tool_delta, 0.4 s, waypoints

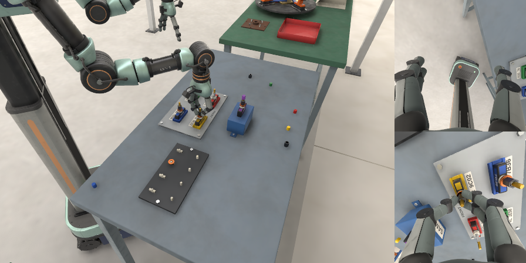R 11 625 742, 0 100 0, -73 0 68, 5, tips 0 -12 145, 12 11 147, -12 10 146. L -134 519 1212, 0 100 0, 61 0 -79, 126, tips 0 75 145, 12 -74 147, -12 -74 147. Base. Camera 1512, 0 70 71, 100 0 0

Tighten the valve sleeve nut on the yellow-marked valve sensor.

R502500500499500604495t500509495i500492497m500494497 L500500500 B500500500
